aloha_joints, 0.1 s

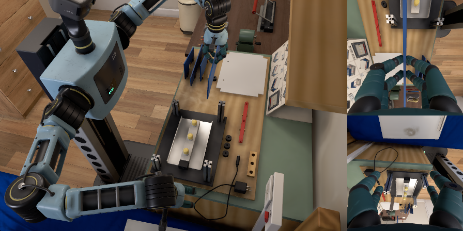R joints 125 76 -121 99 -64 87 15, 441 -347 1006, -3 32 -95, -100 -9 0, 100, tips 18 -58 131, 19 58 131, -19 58 131, -19 -58 131. L joints 125 45 -108 99 -66 94 -130, 463 197 1084, -1 1 -100, -100 0 1, 0, tips 18 6 130, 19 -8 131, -19 -8 131, -19 7 130. Torso joints 672. Base. Camera 588 -615 1793, -23 56 -79, 96 27 -9
[2.177, 0.791, -1.887, 1.726, -1.146, 1.649, -2.263, 0.00, 0.018, 0.006, 0.130, 0.019, -0.008, 0.131, -0.019, -0.008, 0.131, -0.019, 0.007, 0.130, 2.184, 1.331, -2.107, 1.723, -1.112, 1.525, 0.266, 0.89, 0.018, -0.058, 0.131, 0.019, 0.058, 0.131, -0.019, 0.058, 0.131, -0.019, -0.058, 0.131, 0.672, 0.000, 0.000, 0.000]

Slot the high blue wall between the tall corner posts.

[2.124, 0.582, -1.845, 1.606, -1.117, 1.604, -2.177, 0.00, 0.019, -0.019, 0.114, 0.019, 0.031, 0.100, -0.019, 0.031, 0.100, -0.019, -0.029, 0.101, 2.184, 1.332, -2.107, 1.723, -1.111, 1.525, 0.265, 0.89, 0.019, -0.058, 0.131, 0.019, 0.058, 0.131, -0.019, 0.058, 0.131, -0.019, -0.058, 0.131, 0.673, 0.000, 0.000, 0.000]
